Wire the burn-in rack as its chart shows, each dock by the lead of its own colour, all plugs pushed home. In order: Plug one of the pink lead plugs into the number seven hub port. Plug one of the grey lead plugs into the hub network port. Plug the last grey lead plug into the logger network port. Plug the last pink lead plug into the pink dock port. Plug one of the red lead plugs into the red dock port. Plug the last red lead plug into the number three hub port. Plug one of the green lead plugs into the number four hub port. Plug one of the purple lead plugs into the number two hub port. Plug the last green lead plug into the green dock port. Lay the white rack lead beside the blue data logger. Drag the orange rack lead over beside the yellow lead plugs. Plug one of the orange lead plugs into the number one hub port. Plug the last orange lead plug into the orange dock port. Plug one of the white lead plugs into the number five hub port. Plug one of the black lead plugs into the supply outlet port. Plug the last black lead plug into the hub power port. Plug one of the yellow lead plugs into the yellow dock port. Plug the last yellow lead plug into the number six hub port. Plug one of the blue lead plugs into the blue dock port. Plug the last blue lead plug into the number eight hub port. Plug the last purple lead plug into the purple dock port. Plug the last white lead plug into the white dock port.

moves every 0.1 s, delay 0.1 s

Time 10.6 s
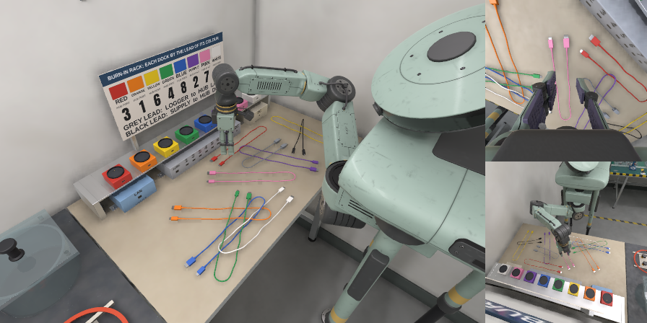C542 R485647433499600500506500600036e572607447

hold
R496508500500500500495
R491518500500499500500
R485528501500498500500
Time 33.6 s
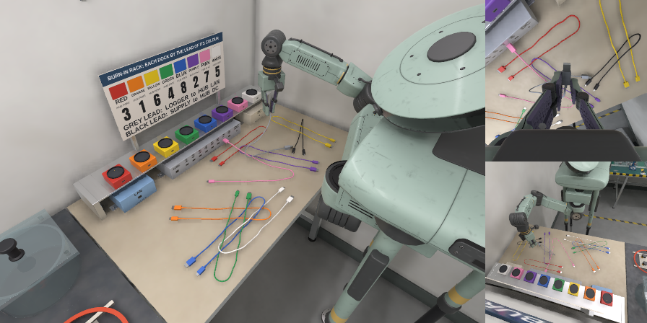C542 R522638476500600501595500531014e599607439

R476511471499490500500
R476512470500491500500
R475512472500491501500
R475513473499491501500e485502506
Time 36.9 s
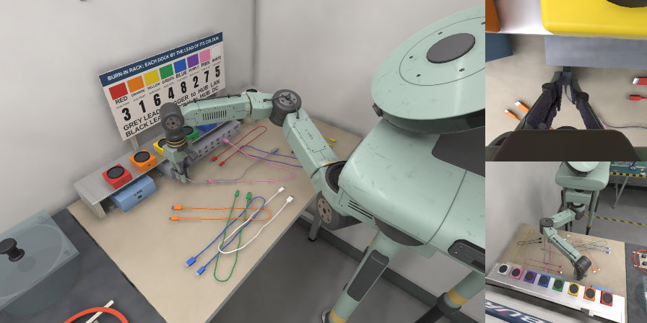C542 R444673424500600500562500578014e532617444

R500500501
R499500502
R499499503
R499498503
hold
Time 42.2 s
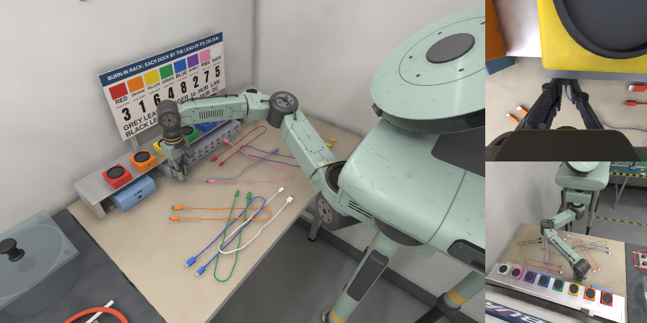C542 R441673427500600500562500578014e530619444

hold
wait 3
R503500499
hold
R503500499500500499516
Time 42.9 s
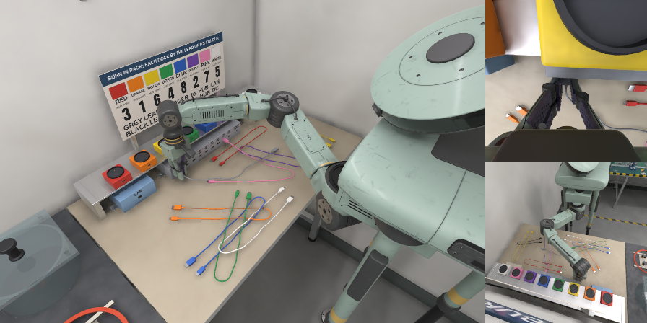C542 R441673427499600500562501578014e530619444

hold
R501500500
hold
hold
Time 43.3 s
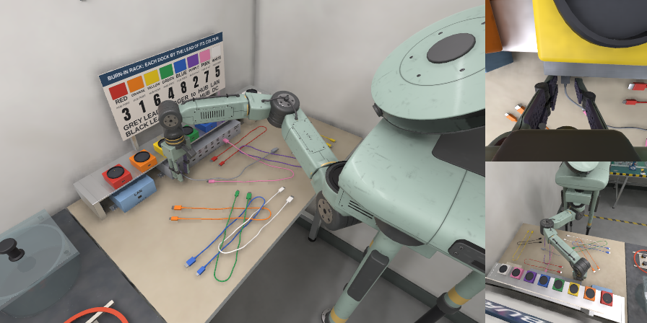C542 R442673427500600500562500578031e530619444

hold
R500490499e499492497
R501480500
R512474503500505500504
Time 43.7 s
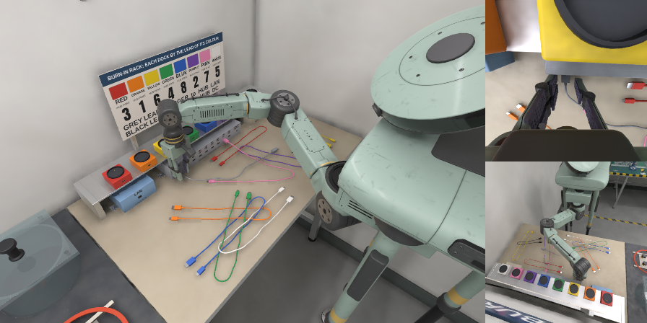C542 R442670427500600500562500578030e530618444

R525477508500510500500
R536483512500514500500e536486508
R542490514500515500497
R543495515499516499500e542500511
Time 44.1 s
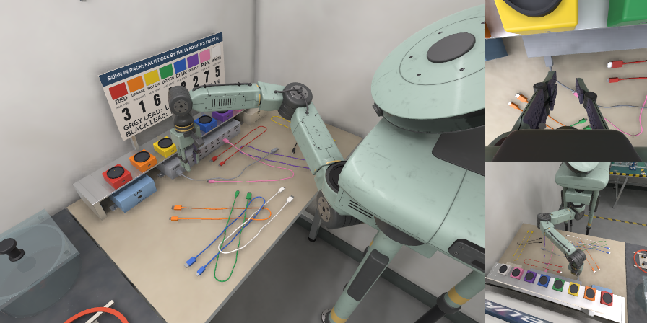C542 R451662430499600500571500570034e539612445

R542498516499517499500e540509511
R541499516500517499500
R540499515500517499500
R539499514499518499500
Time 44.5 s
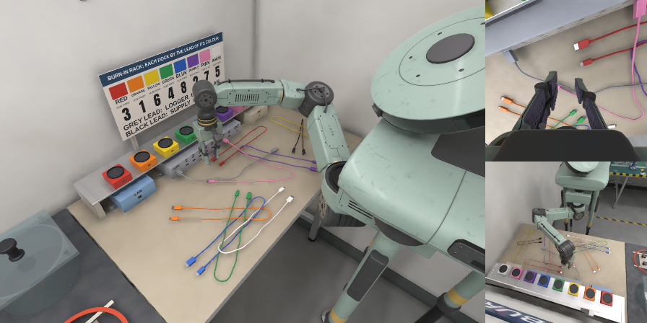C542 R471661437500600501587500549031e557613449

R535501514499518500500
R532502514500518500500e534496497
R530502513500518499500
R529501513500519499500
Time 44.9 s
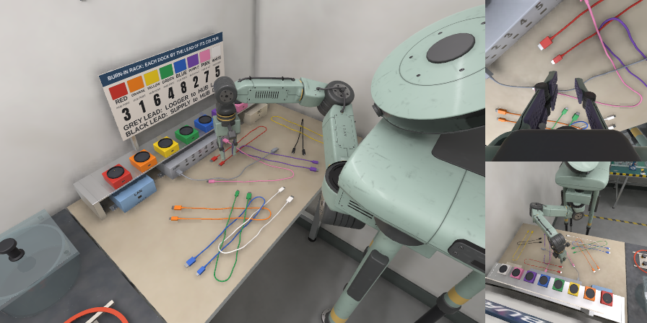C542 R484661442499600500596501527031e573612449

R528501513500518499500
R528501514500518500500e528496493
R528502515500518500500
R528503515500518500500
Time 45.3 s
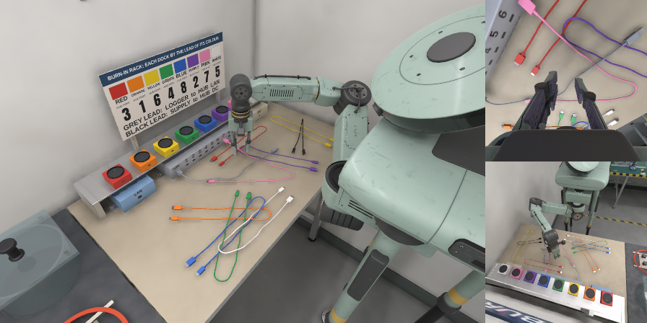C542 R497661448499600500600501497031e586611446

R528503515499518499500
R528502515499518499500e525497489
R528501515500518500500
R527501514500518500500e523510494
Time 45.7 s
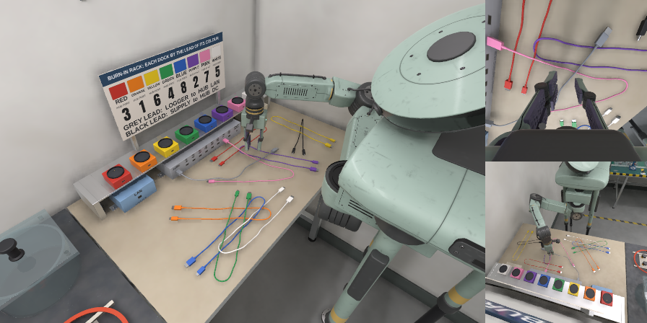C542 R509663454500600500596500471031e597610442

R528502514500518500500e522516496
R527502514500518499500
R528502514500518499500
R528507514500517500500
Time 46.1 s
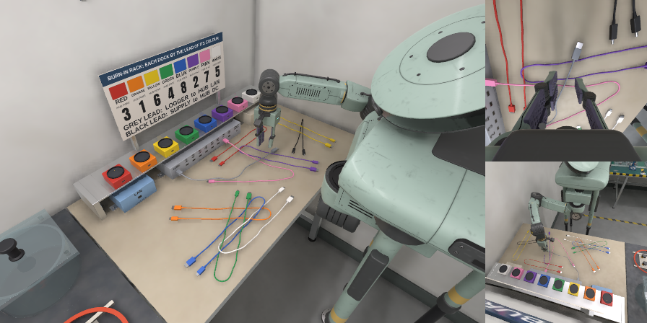C542 R521663460500600500585500447031e607614439

R526514514500515500500
R517518510500510500500
R508519505
R502512501
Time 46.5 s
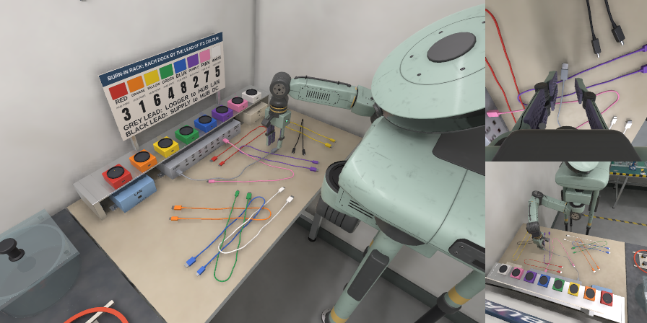C542 R530668464499600500574500433031e615617435

R500504500
hold
hold
hold
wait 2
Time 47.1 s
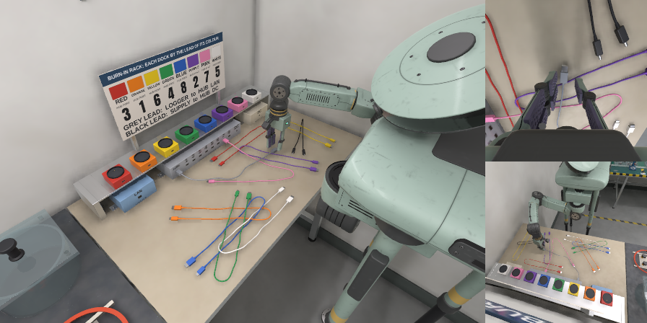C542 R530671465500600500574500432031e615619435

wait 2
R498502500500502500500
R496503499500503500500
R494505497500504499500
R493505495500505500500
R494507496500505500500e497497501
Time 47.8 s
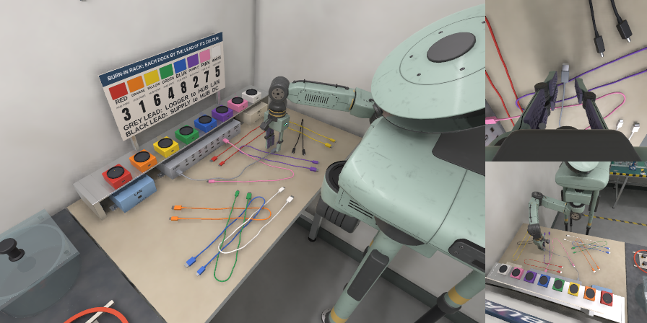C542 R529672464500600500571500430031e614618436

R496509498
R498508500500501500500
R500506501
hold
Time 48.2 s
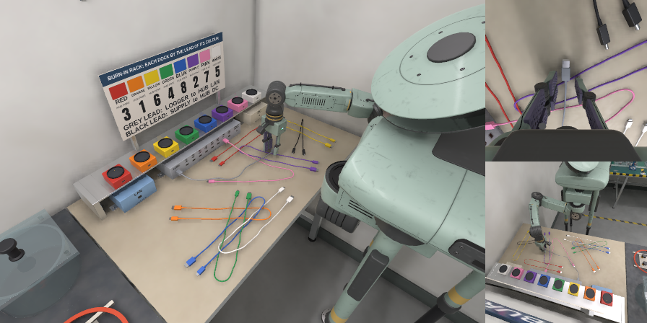C542 R527675463500600500568500427031e613618437

hold
R500500500
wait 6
R500500500500500500476
hold
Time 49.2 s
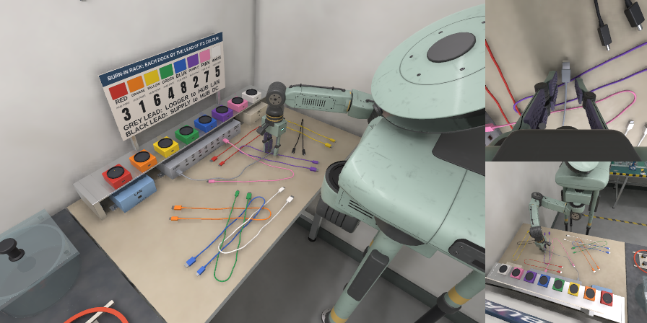C542 R527676463500600500568500426031e613619437

hold
hold
hold
hold
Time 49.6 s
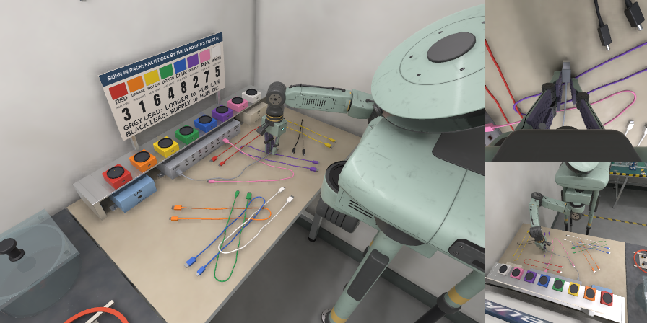C542 R527676463500600500568500426015e613619437

hold
hold
hold
hold
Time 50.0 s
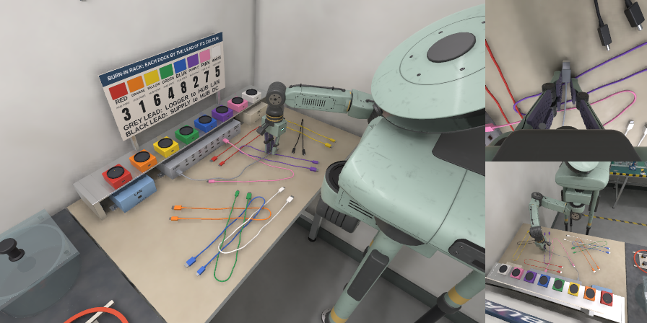C542 R527676463500600500568500426014e613619437

R498492499
R495482497
R491473493500498500500
R487469488500494500500
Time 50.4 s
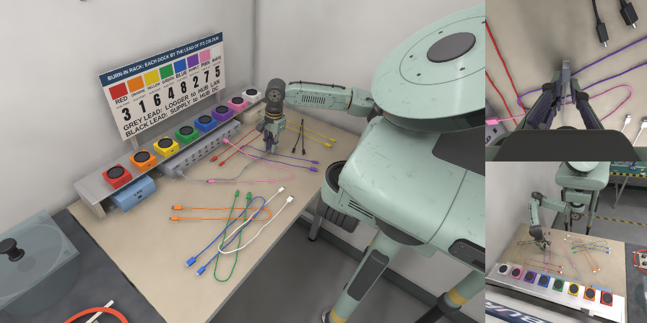C542 R526673463500600500568500426014e612617437

R481472485500489500500e484485503
R476476482500485500500
R473482480500483500500
R471485479500482500500
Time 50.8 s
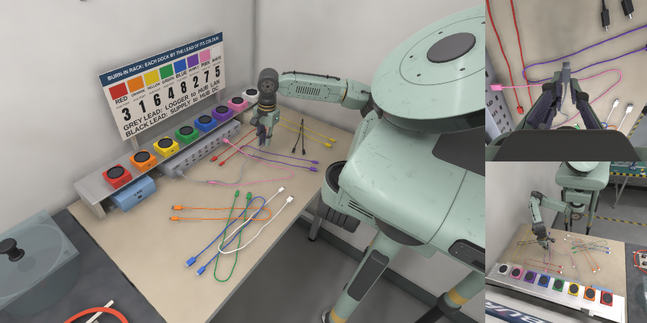C542 R517660456500600500579500439014e606612438

R470487478500481500500
R471488477500482500500e473493508
R470488477500482500500
R470488478499482500500
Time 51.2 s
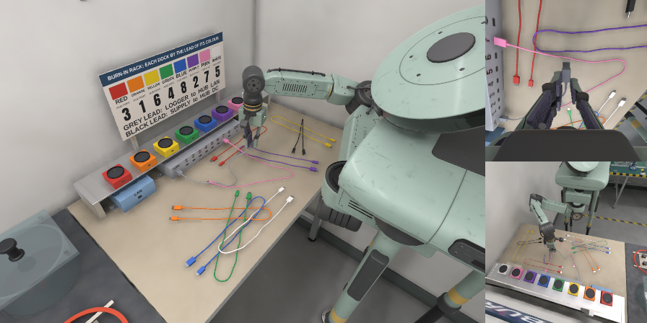C542 R504654446500600500593500463014e595609442

R469490477499482500500
R468492475500482500500e466495505
R468493474500483501500
R468493473500483501500
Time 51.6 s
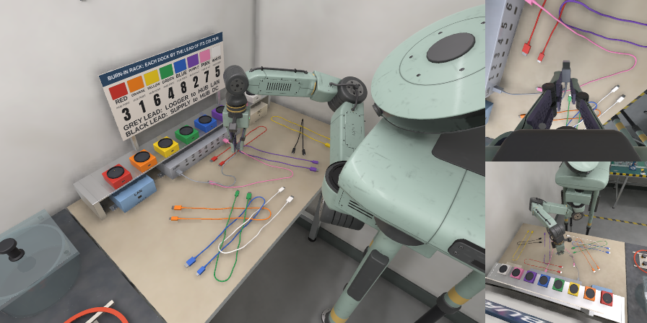C542 R491650436501600500599499488014e581607445

R469495473500483500500
R470497474500484500500e465496500
R470498473500484500500
R470498473500484501500
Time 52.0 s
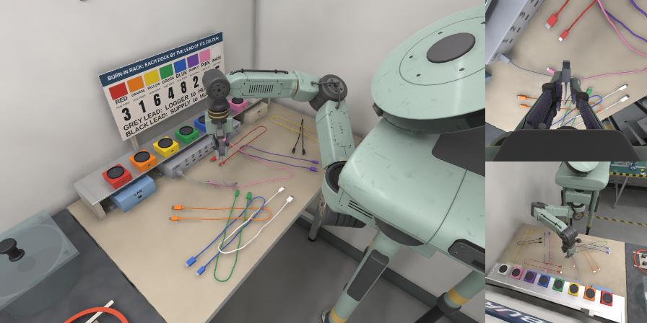C542 R478648425501600500599499513014e565606446

R469499473500484501500
R468499472500484501500e462499494
R468501473500485500500
R469503474500485500500
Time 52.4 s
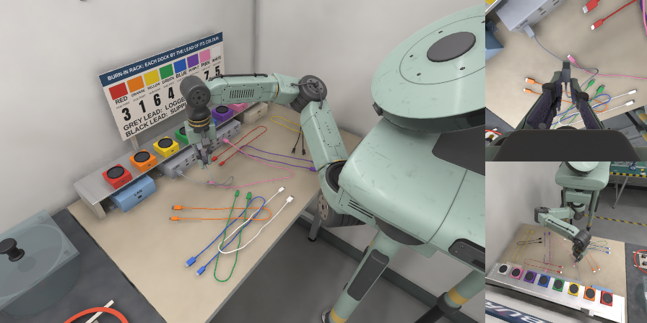C542 R466648415501600500595499533014e549606445

R469505475500486501500
R470507475500487501500e468504489
R471510476500487501500
R473513477500488501500
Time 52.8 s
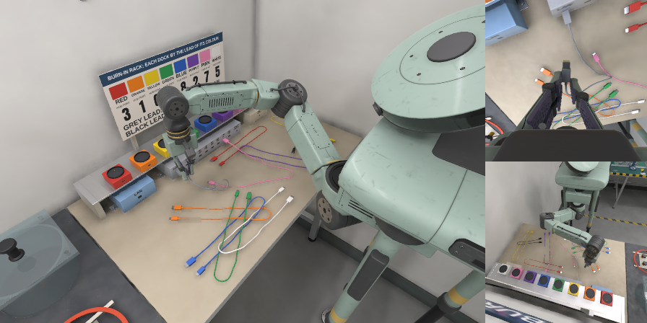C542 R451650403501600500584499553014e533607441

R472515478499489501500
R470517478500489500500e469509486
R470518479500489500500
R471519481500490501500
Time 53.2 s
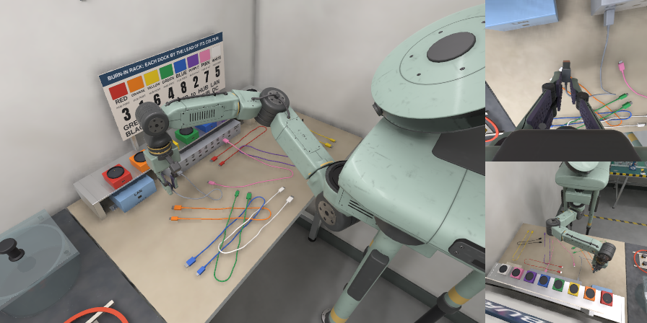C542 R439657394501600500574499567014e519611436

R471521484500491501500
R471523488500492501500e476512485
R472525499
R474524509500498501500
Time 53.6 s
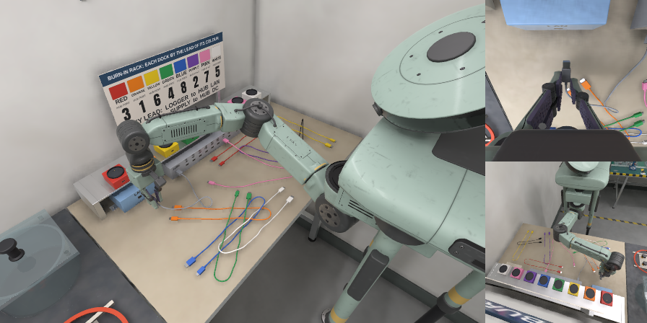C542 R427666388501600500565499576014e507616429

R479517514
R485507513
R491500509
hold
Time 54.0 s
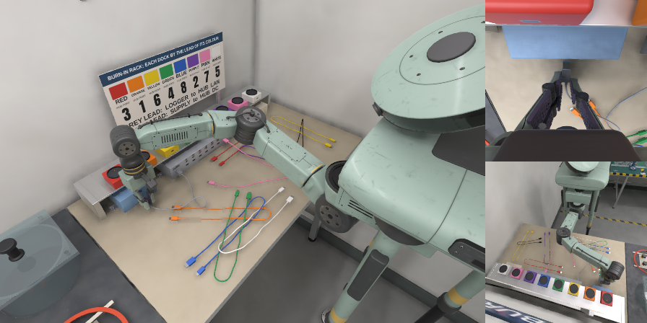C542 R419672393500600500565500576014e502621426

R500500500
hold
hold
hold
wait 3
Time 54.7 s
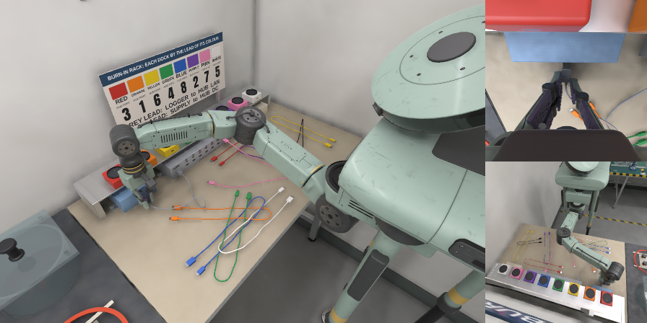C542 R418672394500600500565500576014e502622426

R498500501
R497500501
R497499501
R497499501
hold
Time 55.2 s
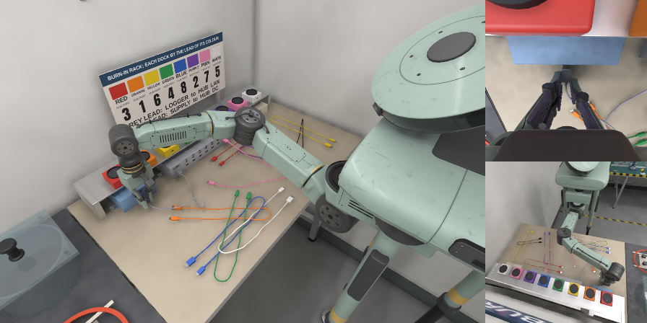C542 R418672394500600500565500576014e501622425

hold
hold
hold
hold
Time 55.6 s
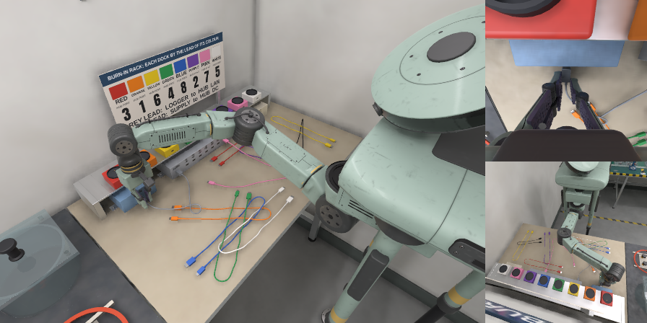C542 R417672394500600500565500576014e501622425

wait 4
R500501500
R499501501
R498501501
R498501502
R497501502
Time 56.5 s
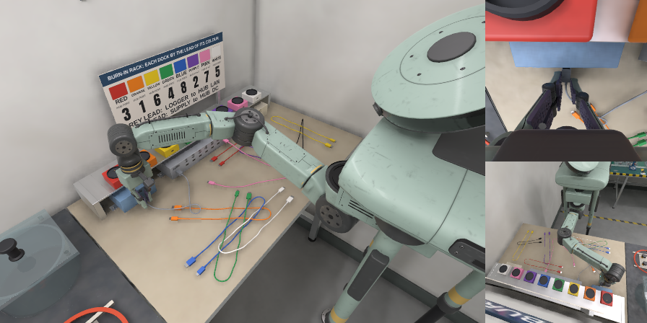C542 R417672394500600500565500576014e501622425

R497502502
R497502502
hold
hold
